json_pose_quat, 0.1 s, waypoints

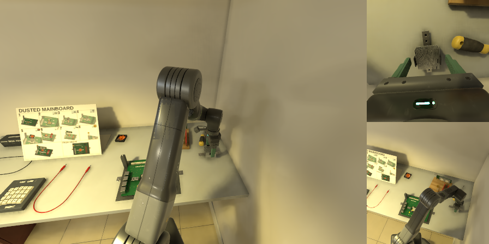R 359 -464 46, 0 0 -100, 93 -37 0, 88. Base. Camera -91 -44 651, 72 -39 -57, -48 -88 0
{"arm": {"position": [0.359, -0.464, 0.046], "rotation": [0.002, 0.827, 0.562, 0.000], "gripper": 0.088}, "base": [0.000, 0.000, 0.000]}

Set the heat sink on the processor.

{"arm": {"position": [0.359, -0.464, 0.041]}, "base": [0.001, 0.000, 0.000]}
